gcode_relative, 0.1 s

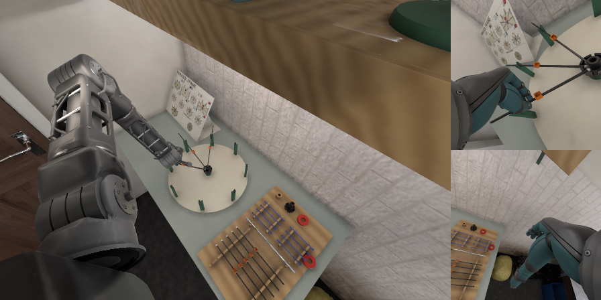R 361 -49 1301, 0 0 -100, 100 0 0, 96, tips 15 -12 123, 21 106 124, 4 106 125, -13 107 122. L 176 655 879, -21 11 -97, -44 -90 0, 0, tips 15 -39 124, 24 -53 126, 6 -54 125, -10 -42 56. Base. Camera 190 70 1640, 25 58 -78, 92 -40 0

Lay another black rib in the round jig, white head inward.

T2 G91 G1 X-0.5 Y0.4 Z-1.5 A-0.2 B-0.5 C-0.2 S0.0
